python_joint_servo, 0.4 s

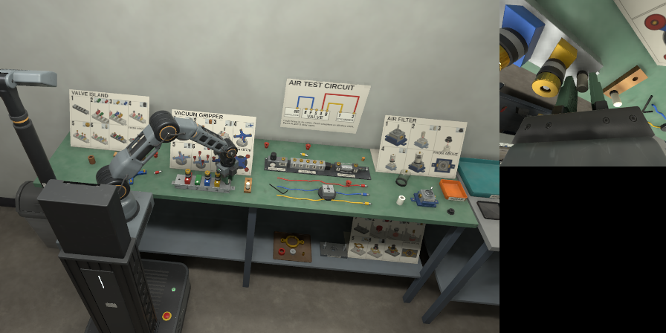R joints 58 41 92 0 47 -108, 325 -428 67, -1 0 -100, 77 -64 0, 23. Torso joints 532. Base. Camera -922 -566 1323, 73 2 -68, 8 -100 5
arm.servo_j([1.014, 0.719, 1.602, -0.008, 0.822, -1.888])
arm.gripper.move(0.023)
torso.move(0.532)
base.move(0.000, 0.000, 0.000)

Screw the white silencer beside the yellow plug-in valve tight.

arm.servo_j([1.012, 0.716, 1.606, -0.014, 0.822, -2.820])
arm.gripper.move(0.009)
